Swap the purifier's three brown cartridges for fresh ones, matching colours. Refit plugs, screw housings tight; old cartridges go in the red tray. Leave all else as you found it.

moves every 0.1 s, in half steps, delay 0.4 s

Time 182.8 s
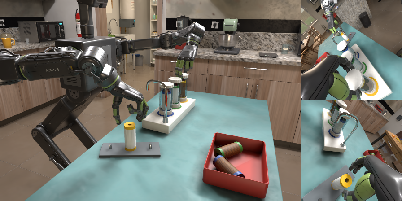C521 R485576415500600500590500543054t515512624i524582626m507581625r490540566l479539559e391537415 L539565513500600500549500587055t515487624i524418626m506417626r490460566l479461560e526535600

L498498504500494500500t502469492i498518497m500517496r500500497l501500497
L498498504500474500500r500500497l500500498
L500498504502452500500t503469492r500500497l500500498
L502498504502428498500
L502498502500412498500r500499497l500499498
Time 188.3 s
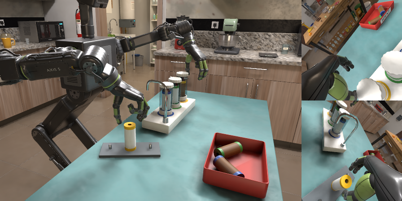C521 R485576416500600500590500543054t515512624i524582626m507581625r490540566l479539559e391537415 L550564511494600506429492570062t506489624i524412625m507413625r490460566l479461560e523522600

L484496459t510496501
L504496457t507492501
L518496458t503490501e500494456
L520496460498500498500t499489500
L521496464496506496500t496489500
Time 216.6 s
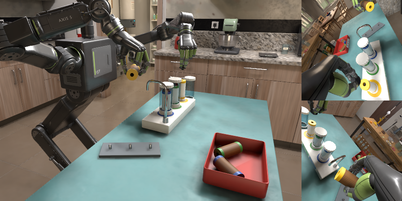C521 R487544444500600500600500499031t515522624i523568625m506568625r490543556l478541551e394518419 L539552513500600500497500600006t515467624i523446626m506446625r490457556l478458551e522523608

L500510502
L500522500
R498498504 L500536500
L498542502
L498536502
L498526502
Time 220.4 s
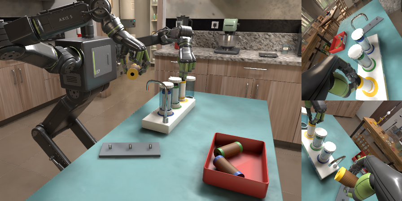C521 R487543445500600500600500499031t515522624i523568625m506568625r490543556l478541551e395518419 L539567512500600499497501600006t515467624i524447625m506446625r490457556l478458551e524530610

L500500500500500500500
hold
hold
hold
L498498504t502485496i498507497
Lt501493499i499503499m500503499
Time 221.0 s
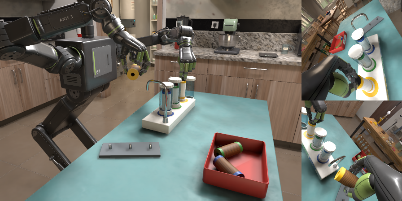C521 R487543444500600500600500499031t515522624i523568625m506568625r490543556l478541551e395518419 L539567512500600499497501600006t515467624i524447625m506446625r490457556l478458551e524530610

Lt500501500i500499500m500499500
L498496502502500500500t500502500i500498500m500498500
L498494502t500504500i500496500m500496500
L498478502t500511500i502485500m500485500r500501502l500501502
Ri500493498 L501462508t500522500i500473500m500474500r500503504l500501503
L513464533t500528500i500468500m500468500r500502506l501503504
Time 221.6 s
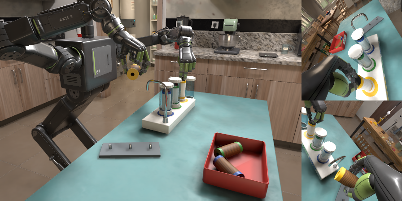C521 R487543444500600500600500499031t515522624i523568625m506568625r490543556l478541551e395518419 L539567513500600499497501600007t515468625i524446626m506446625r490457556l478458551e524530610

L530478561t500518500i498478500m500478500r500501504l501501505
L542496584498500500500e486512560
L547514594r500500502l501500503e484516562
L542522586r500500502l500500502
L535526571r500500502l500500502
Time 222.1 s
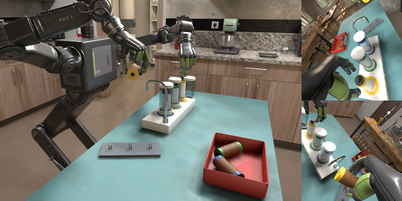C521 R487543444500600500600500499031t515522624i524568625m506568625r490543556l478541551e395518419 L540562515500600501497499600055t515489625i525419626m506420626r490460560l478460554e523528611

L520530544r500500502
L508530521r500500502
L501518506
hold
L498498500
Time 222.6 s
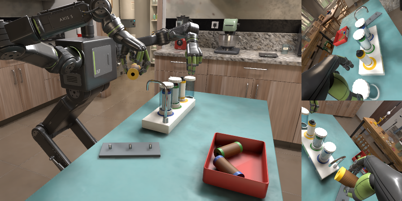C521 R487543445500600500600500499031t515522624i524568625m506568625r490543556l478541551e395518419 L552565537500600500497500600074t514498625i524409626m506409626r490460564l478461559e519533626

hold
L498498502t500497500i500502500m500505500
L498504502
L498512502t500497500i500502500m500505500
L498518502t500497500i500503500m500505500
L498520502t500497500m500505500
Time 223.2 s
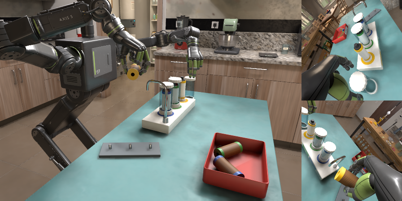C521 R487543444500600500600500499031t515522624i524568625m506568625r490543556l478541551e395518419 L553570540500600500497500600074t515498625i524409626m506409626r490460566l478461559e518535628

L498518502t500497500m500505500
Rt502516497 L498512502t500497500i500503500m500505500
L498506502t500496500m500502500
Lm500499500
Lt500496500i500503500
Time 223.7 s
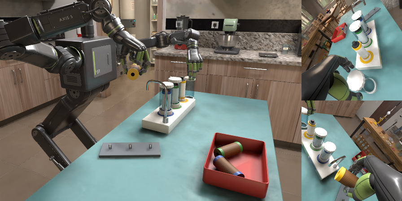C521 R487543445500600500600500499031t515522624i524568625m506568625r490543556l478541551e395518419 L553574540500600500497500600064t515494625i524413626m506417626r490460566l478461559e518537629

Lt500496500i500504500m500499500
Lt500496500
Lt500496500i500504500
Li500502499m500503499
Lt501488498i499505499m500507498r500500498l501500498
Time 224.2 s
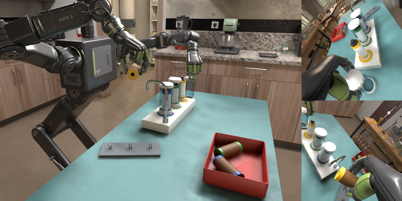C521 R487543445500600500600500499031t515522624i524569625m506568625r490543556l478541551e395518419 L553575540500600500497500600057t515489625i524416626m506418626r490460566l478461559e518538629

L498486500500492500500t502479497i499509499m500510498r500500497
L498472500500482500500t502479496i499510499m500510498l501500497
L498454502500470500500t502478496i499512499m500512498r500500497
L498438502500462500500r500500497l501500498e491462507
L498430500500456500500t501479496l500500498e490456503
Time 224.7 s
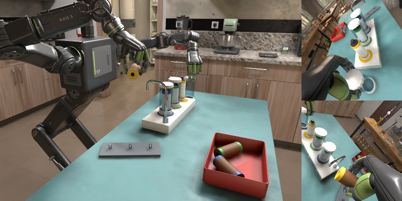C521 R487543445500600500600500499031t515522624i524569625m506568625r490543556l478541551e395518419 L553576540500600500497500600052t515486625i524419625m506419625r490460565l478461559e518538629

L498426500500452500500r500500497l500500498e490456501
L498426500500452500500
L498426500500452500500t501478496r500499497l500499498
L498430498502450500500
L496434496502450500500
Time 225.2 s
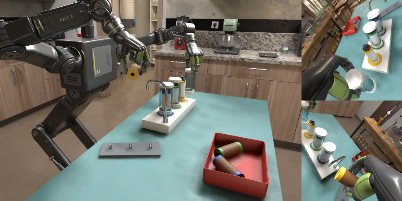C521 R487543445500600500600500499031t515522624i524569625m506568625r490543556l478541551e395518419 L553563540500600500468500595050t515485624i524419625m506420625r490460561l479460555e516530631

L493440491500450500500r500499499l500499498
L489448487500452500500e493448465
L486454481500452500500
L486460477500452500500t500478496r499499499
L483468471502450500500
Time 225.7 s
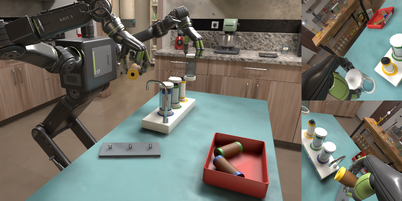C521 R487543445500600500600500499031t515522624i524569625m506568625r490543556l478541551e395518419 L553544539500600500428500570050t515485624i524419625m506420625r490459558l479459553e515518627

L481474466502450500500
L476480462500452500500
L474486460500452500500e487460425
L474492456500452500500e484464417
L471496453500452500500e481470411
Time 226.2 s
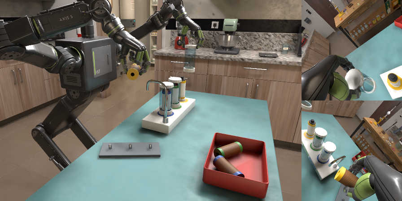C521 R487543445500600500600500499031t515522624i524569625m506568625r490543556l478541551e395518419 L550533533500600500405500530050t515485624i524419625m506420625r490458556l478459551e513505614

L471498453500454500500e474468414
L476498458500458500500e470472420
L481498470500468500500e478486438
L486498483500480500500
L493498495500490500500
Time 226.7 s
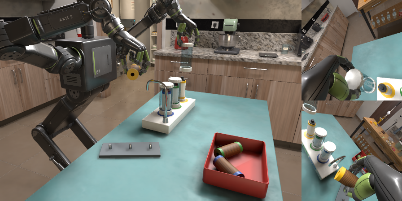C521 R487543444500600500600500499031t515522624i524569625m506568625r490543556l478541551e395518419 L543530521500600500401500484050t514485624i524419625m506420625r490458556l478459551e509495593

hold
hold
hold
L500510500
L502526500
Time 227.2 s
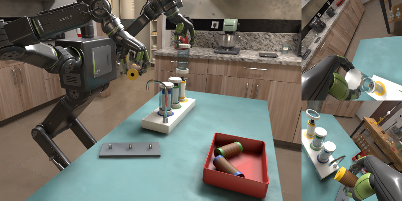C521 R487543444500600500600500499031t515522624i524569625m506568625r490543556l478541551e395517419 L539530513500600500409500459050t514485624i524419625m506420625r490458556l478459551e504492579

L502542502
L500552504
L498560504
L498560502t502478496r500499499e514518501
L498560502e512518499
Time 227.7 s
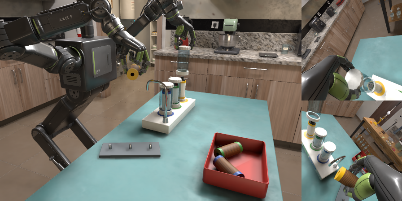C521 R487543444500600500600500499031t515522624i524569625m506568625r490543556l478541551e395517419 L539533513500600500409500459050t514485624i524419625m506420625r490458556l478459551e505493579

L498558504e514520499
L498556504e514520497
L498546504
L498532502
L498518502
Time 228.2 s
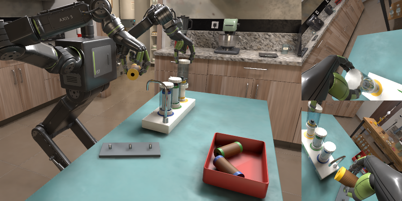C521 R487543444500600500600500499031t515522624i524569625m506568625r490543556l478541551e395518419 L539550513500600500409500459050t515485624i524419625m506420625r490457556l478459551e510498580

L498512502
L498510504
L500506504
hold
hold
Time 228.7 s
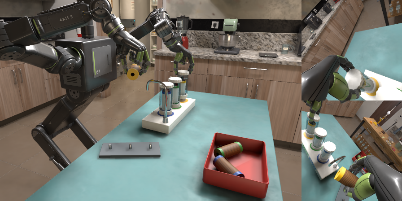C521 R487543444500600500600500499031t515522624i524569625m506568625r490543556l478541551e395518419 L539561513500600500409500460050t515485624i524419625m506420625r490457556l478459551e513502579

L502502502500502500500
L502502502500522500500
L502504502500546500500
L502504502498570502500t504477496m500510498
L502504502498586502500
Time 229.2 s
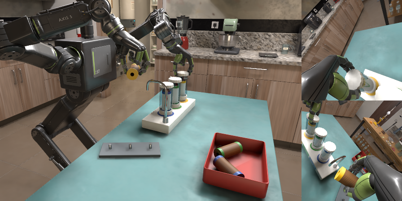C521 R487543444500600500600500499031t515522624i524569625m506568625r490543556l478541551e395518419 L539563513500600500409500460050t514486624i524420625m506421625r490457556l478459551e513503579

L502504502498592500500
L502504502498594500500
L500502500500586500500
L500502500500574500500
L500502500498550500500
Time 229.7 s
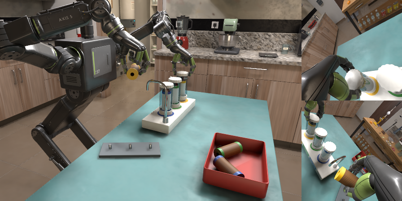C521 R487543445500600500600500499031t515522624i524569625m506568625r490543556l478541551e395518419 L539563513500600500401500515050t515486625i523420625m506421625r490457556l478459551e516506592

Lt500476495
hold
L500502500
Lt500480497i500508499m500508499e498494500
L500502502502500502500t500491500i500503500m500503500
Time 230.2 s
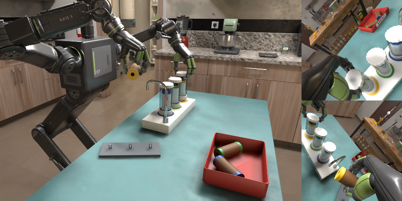C521 R487543445500600500600500499031t515522624i524569625m506568625r490543556l478541551e395518419 L539563513500600500429500570050t516486625i523420625m506422625r490457556l478459551e520515608

L498500500t500501500i500499500m500499500
L498500500502502504500t500503500i500497500m500497500
L496498502505502506500t501504500i500495500m500495500
L496496502504500504500t501507500i500492500m500492500r500501504l500501503
L496496502504500504500t500505500i500495500m500494500
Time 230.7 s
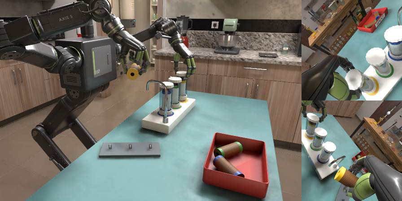C521 R487543444500600500600500499031t515522624i524569625m506568625r490543556l478541551e395518419 L539563513499600501429499570051t515487625i524420625m506421625r490457556l478459551e519515608

L505500493r500502507l501502506
L519506484502500504500t499500500l501501504
L529506493m501500500r500500503l500500502
L539500506r500500502l500500502
L545500506t498492500r500500502
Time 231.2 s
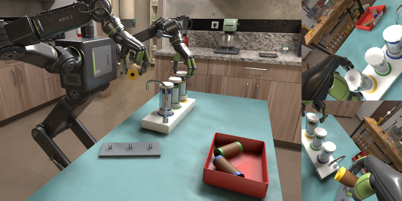C521 R487543444500600500600500499031t515522624i524569625m506568625r490543556l478541551e395518419 L539563513496600505429494570067t516494625i524413625m506413625r490458559l478460553e520514606

L546500494t499488501
L538500474t502486501r500500502l501500501
L522498460t505487501l501500501
L504498453t508488501e500494456
L486500455t511492500l500500501
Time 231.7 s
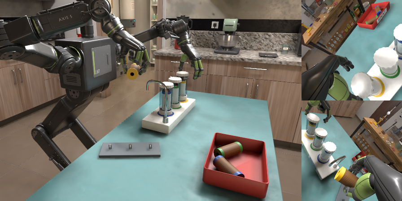C521 R487543445500600500600500499031t515522624i524569625m506568625r490543556l478541551e395518419 L548564512494600506429492570074t511501624i524413625m507413625r490459565l478461558e521517603

L468500463t512498500
L458500476t511504501
L453500494t507508501
L455500512t503511501
L462500528t500512500
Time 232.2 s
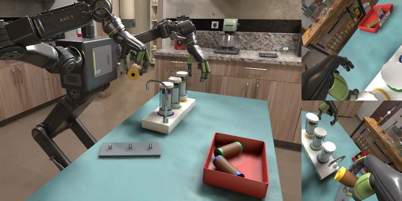C521 R488544444500600500600500499031t515522624i524569625m506568625r490543556l478541551e395518419 L552564502494600506430492571055t512483624i524413625m507413625r490459566l479461559e522517593

L474500539t496512500
L490500547t494511500e496494539
L507498548t491508500
L522498542t489504499
Rt502517496i499493499 L535498531t489498499
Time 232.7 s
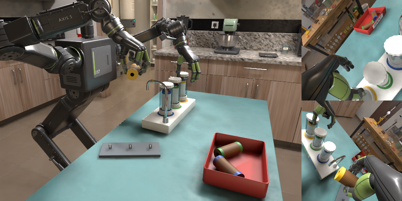C521 R487543444500600500600500499031t515522624i524569625m506568625r490543556l478541551e394518419 L540564502494600506429492570062t524489624i524413625m507413625r490459566l479461560e521515594

L544500514t491494500
L544498498t494492500
L536498480t499490500
L525498465t502490501
L510498459t506492501
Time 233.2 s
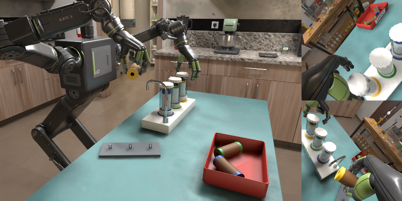C521 R487543445500600500600500499031t516522624i524569625m506568625r490543556l478541551e395518419 L545565512494600506429492570076t514503624i524413625m507413625r490459566l479461560e520516603

L492498457t509493501
L474498460t512496501e497490464
L459500470t513501501
L453500488t513507502
L452502507t509511501
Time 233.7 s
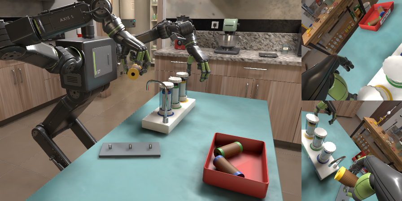C521 R488543445500600500600500499031t516522624i524569626m506568625r490543556l478541551e395518419 L553565505494600506430492570063t505491623i524413625m507413625r490459566l479461560e522518596

L460502526t504513501
L469502537t500513500
L486500544t496511499
Rt500516496i499492498 L500500546t493508499
L516500543t491504499e497500536
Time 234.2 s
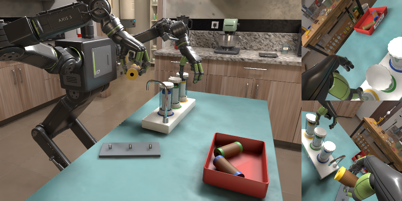C521 R487543444500600500600500499031t516522624i524569626m506568625r490543556l478541551e394518419 L543565500494600506430492571059t522487625i524413625m507413625r490459566l479461560e521516592

L530498535t490500500
L540498520t490496500
L547498506t491492500
L541496486t495489500
L533498471500498500500t500489500
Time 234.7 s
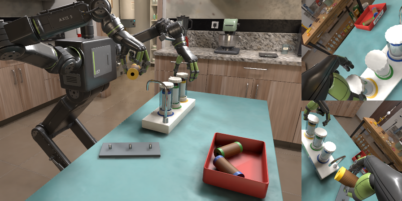C521 R487543445500600500600500499031t515522624i524569625m506569625r490543556l478541551e395518419 L542566510494600505429492570075t521503624i524413625m507413625r490459566l479461560e521516601

L535496470500474498500t504491501
L540494480498442496500t507492501
L512492479497424494500t508495501e486466437
L471492471499418494500t504501501e476456420
L442492485501420492500t502503500e473458428
